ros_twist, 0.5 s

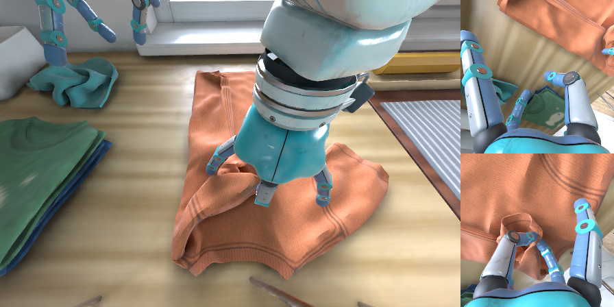R 239 -45 32, -6 0 -100, -95 30 6, 0, tips 0 -8 121, 75 0 122, 0 6 120, -75 0 122. L 411 148 144, -1 -3 -100, -26 -97 3, 33, tips 0 24 123, 96 0 109, 0 -23 124, -96 0 109. Base. Head 0 56. Camera 148 0 239, 56 0 -83, 0 -100 0

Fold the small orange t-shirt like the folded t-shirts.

right_twist: {linear: {x: -0.001, y: -0.003, z: -0.001}, angular: {x: 0.00, y: 0.00, z: 0.00}}
right_gripper: {position: 0.001}
right_thumb: {thumb_x: 0.000, thumb_y: 0.000, thumb_z: 0.000}
right_index: {index_x: 0.000, index_y: 0.000, index_z: 0.000}
right_middle: {middle_x: 0.000, middle_y: 0.000, middle_z: 0.000}
right_ring: {ring_x: 0.000, ring_y: 0.000, ring_z: 0.000}
left_twist: {linear: {x: 0.000, y: 0.000, z: 0.000}, angular: {x: 0.00, y: 0.00, z: 0.00}}
left_gripper: {position: 0.033}
left_thumb: {thumb_x: 0.000, thumb_y: 0.000, thumb_z: 0.000}
left_index: {index_x: 0.000, index_y: 0.000, index_z: 0.000}
left_middle: {middle_x: 0.000, middle_y: 0.000, middle_z: 0.000}
left_ring: {ring_x: 0.000, ring_y: 0.000, ring_z: 0.000}
cmd_vel: {linear: {x: 0.000, y: 0.000}, angular: {z: 0.000}}
head: {pan: 0.00, tilt: 0.00}
